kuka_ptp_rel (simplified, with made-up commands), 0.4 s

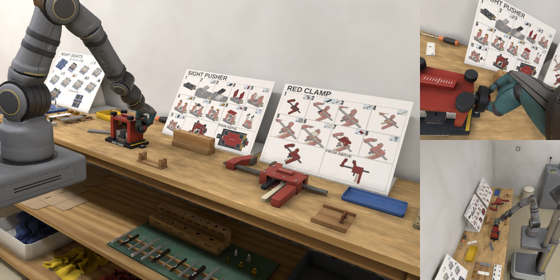R joints 71 17 62 133 54 -3 -38, 473 -29 82, 15 35 -93, 91 -42 -1, 2, tips 5 30 102, 15 51 105, 6 38 53. Torso joints 559. Base. Camera -444 -924 422, 80 53 -28, 57 -82 7

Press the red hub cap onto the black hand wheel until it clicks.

PTP_REL {A1 -1.59, A2 -0.70, A3 0.23, A4 0.52, A5 0.89, A6 -0.94, A7 0.89}
GRIP(0.0)
SET_thumb({thumb_x 1.4, thumb_y -0.2, thumb_z 0.5})
SET_base({forward 0.0, left -0.3, turn_left -0.03})
